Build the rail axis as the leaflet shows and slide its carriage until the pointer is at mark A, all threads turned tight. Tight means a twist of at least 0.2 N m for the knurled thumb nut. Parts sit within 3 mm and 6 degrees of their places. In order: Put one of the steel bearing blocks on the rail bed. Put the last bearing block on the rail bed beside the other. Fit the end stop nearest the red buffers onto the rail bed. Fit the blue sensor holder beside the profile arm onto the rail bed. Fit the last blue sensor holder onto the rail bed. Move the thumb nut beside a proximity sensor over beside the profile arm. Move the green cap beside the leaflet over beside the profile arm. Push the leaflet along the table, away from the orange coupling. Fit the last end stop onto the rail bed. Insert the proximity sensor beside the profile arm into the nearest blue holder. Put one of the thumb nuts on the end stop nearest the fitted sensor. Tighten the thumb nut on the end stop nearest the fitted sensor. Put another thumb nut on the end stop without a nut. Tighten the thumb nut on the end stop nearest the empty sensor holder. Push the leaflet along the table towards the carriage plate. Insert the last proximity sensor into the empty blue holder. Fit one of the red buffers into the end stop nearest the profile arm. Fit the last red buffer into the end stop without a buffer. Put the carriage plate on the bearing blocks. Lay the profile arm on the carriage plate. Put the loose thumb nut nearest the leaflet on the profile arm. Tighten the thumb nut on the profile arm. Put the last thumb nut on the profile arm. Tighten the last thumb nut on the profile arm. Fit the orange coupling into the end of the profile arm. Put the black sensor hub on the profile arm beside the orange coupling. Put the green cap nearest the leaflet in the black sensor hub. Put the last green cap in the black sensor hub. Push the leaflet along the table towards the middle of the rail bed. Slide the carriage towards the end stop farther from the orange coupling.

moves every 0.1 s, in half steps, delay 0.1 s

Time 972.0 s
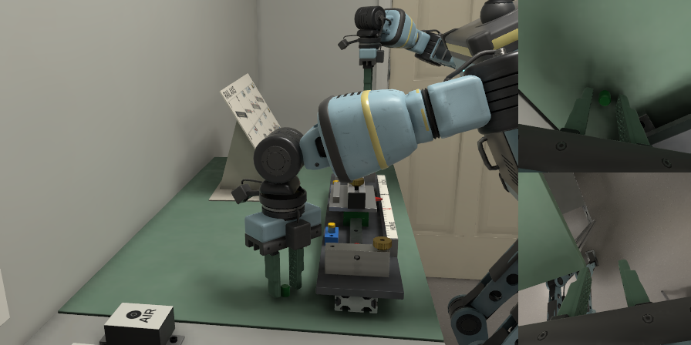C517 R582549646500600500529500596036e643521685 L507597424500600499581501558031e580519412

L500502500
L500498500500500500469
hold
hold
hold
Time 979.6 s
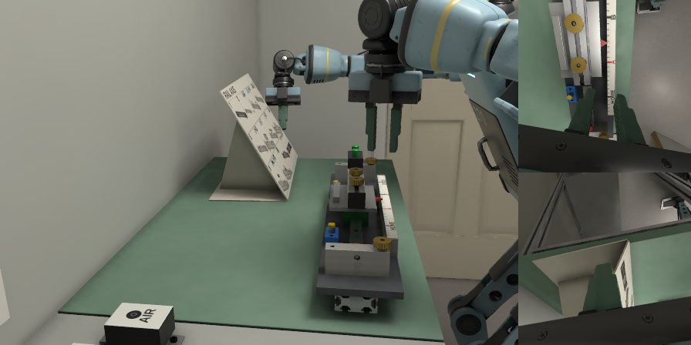C517 R514576644495590457599500488000e594532661 L550550458499600501592501460026e599514401

hold
hold
R499500498
R499500488
R495500476498500501500
R496500474
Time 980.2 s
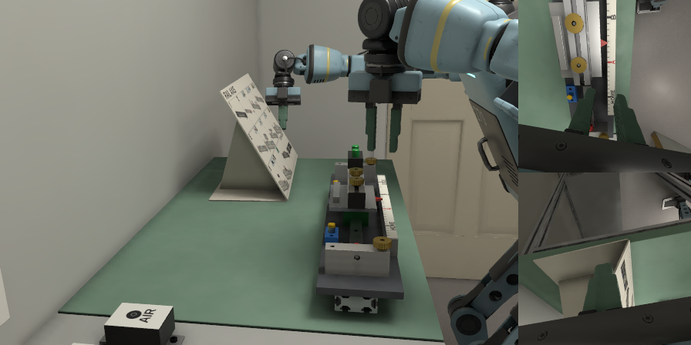C517 R514576644495590458599500488000e594532661 L550550459499600501592501460026e599514402

R498500480
R499500482
R498500478
R496502472
R494502466
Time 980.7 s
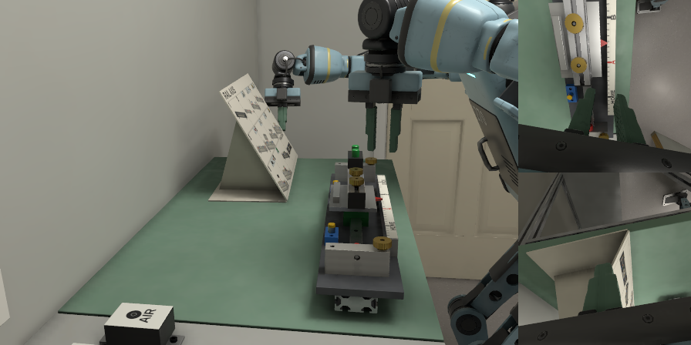C517 R514576638495590457599500488000e594532660 L550550459499600501592501460026e599514402

R496500464
R496500464
R496500464e494494493
R496500464
R496498466
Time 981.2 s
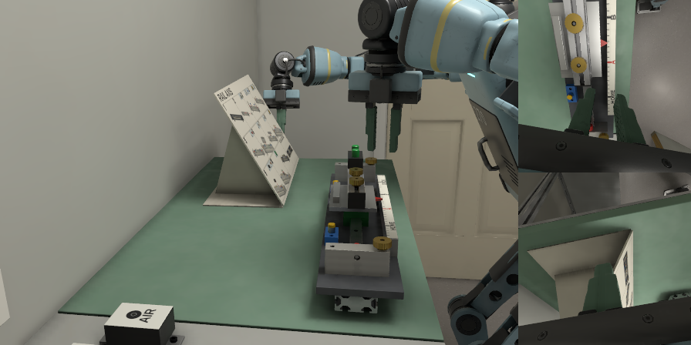C517 R513576628495590457599500488000e592532659 L550550459499600501592501460026e599513402

R496500466
R494500464
R494500464
R496500466
R496500466
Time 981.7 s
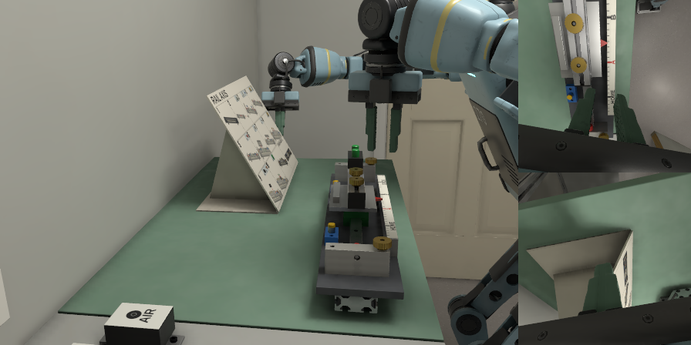C517 R511576619495590457599500488000e590532656 L550550459499600501592501460026e599513402

R496500464
R496500464
R496500464
R496500464
R496500464
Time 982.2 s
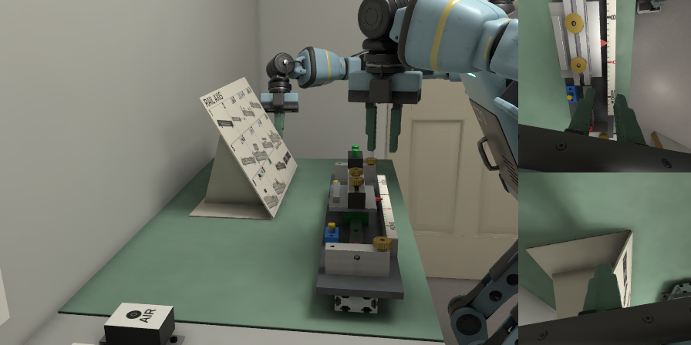C517 R510576609495590457599500488000e588533653 L550550459499600501592501460026e599513402

R494500466
R494500466
R496500466
R496500464
R496500464
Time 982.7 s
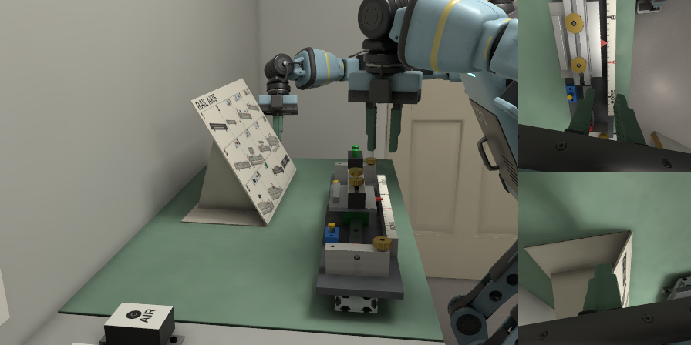C517 R509576600495590457599500488000e585533649 L550550459499600501592501460026e599513402

R495500470
R498500478
R500500500
R501500518
R501500518
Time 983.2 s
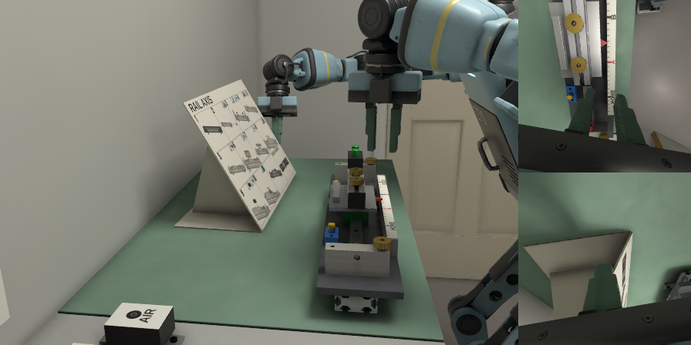C517 R508576594495590457599500488000e583533646 L550550458499600501592501460026e599513402

R502500508
hold
hold
R519494513504500499530 L500500523500496500521
R541484527508500500500 L500500550500492500500
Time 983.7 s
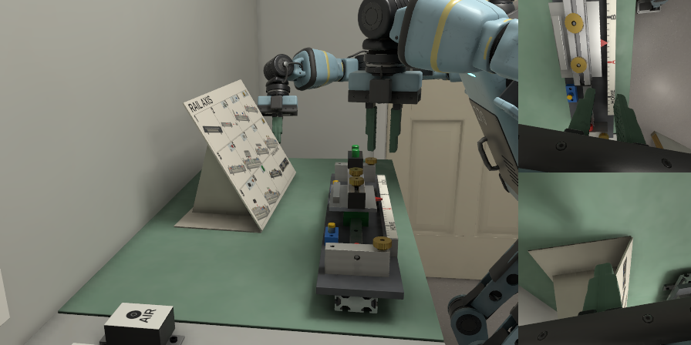C517 R509576596495590457599500488000e584533648 L550550458499600501592501460026e599513402

R566474547510500499500 L501500583498486501500
R586470560514500498500 L504500605500482500500
R597466567516500497500 L503500618500480500500
R601462566516498497500 L501502618500480500500e425446576
R601462566517498495500 L498506607502482499500e435456576
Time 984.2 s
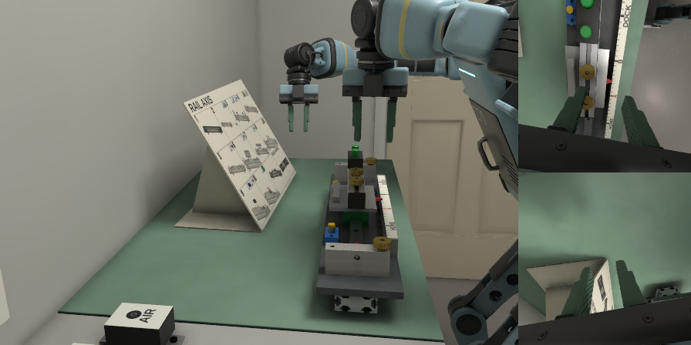C517 R527569609495594467599501488030e597528664 L550550481499600500596501472047e584504412

R601462568517500495500 L494510587502486499500e447470568
R601462568517500495500 L485520556502492499500
R601460568518500497500 L477526530
R601462566518500497500 L484520511500498500500
R601460566518500497500 L494506502
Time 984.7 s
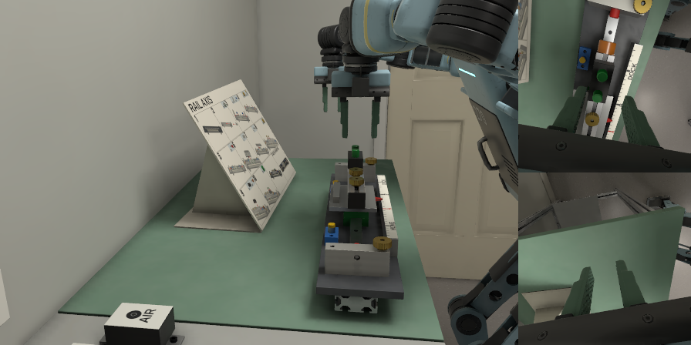C517 R554559627497599483599501488030e619522678 L547554501500600500598500483047e571498427

R599462567517498495500
R593464562515498495500
R573472549512500497500
R550482535510500497500
R524490518
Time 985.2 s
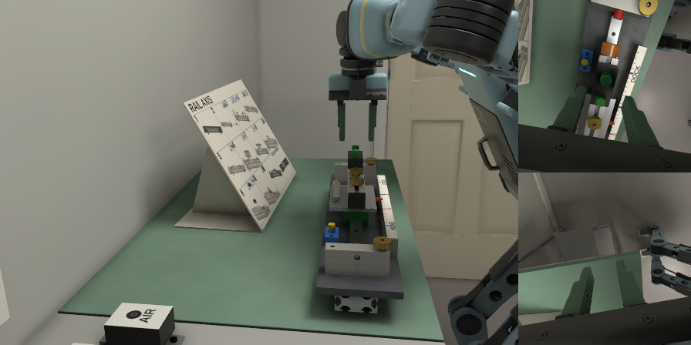C517 R579550644499600497599501488030e641520684 L547555501500600500599500483047e571498428

hold
hold
hold
L500518500
L500534500
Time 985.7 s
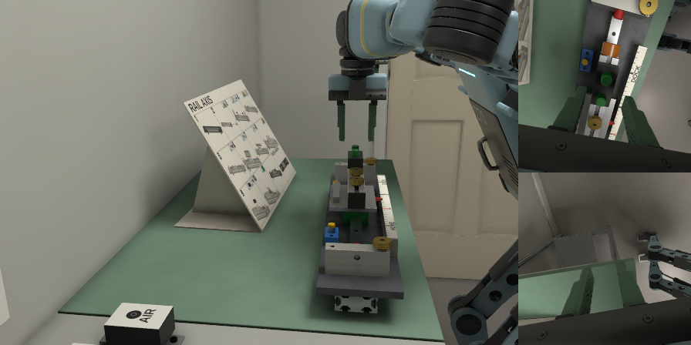C517 R582549646500600500599500489030e644520685 L547555501500600500599500483047e571498428

L498542501
R500500500 L498542501502500501500
L500542500
L500538500e496510501
L500534500
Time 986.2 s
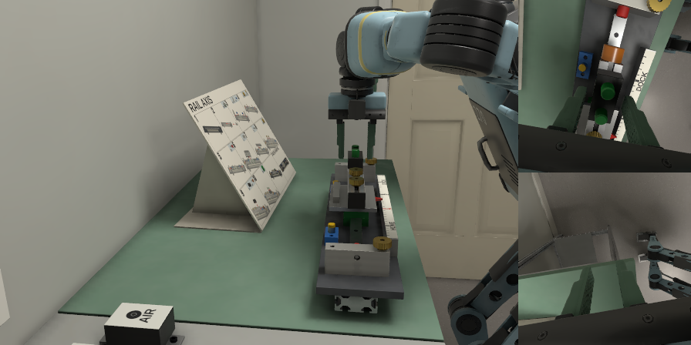C517 R582549646500600500599500488030e644520685 L546565501499600501599501483047e569503427

L498528501
L500518500
hold
hold
L500500500500498500460
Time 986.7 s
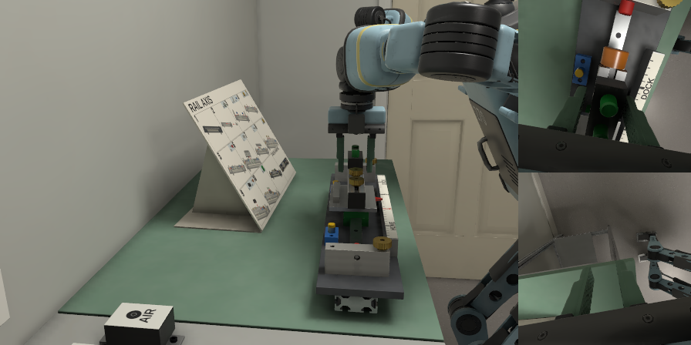C517 R582549646500600500599500488030e644521685 L546572501499600501599501483047e568505428

L500500500500500500460
L500500500500500500460
L500500500500500500470
hold
hold
L497500488
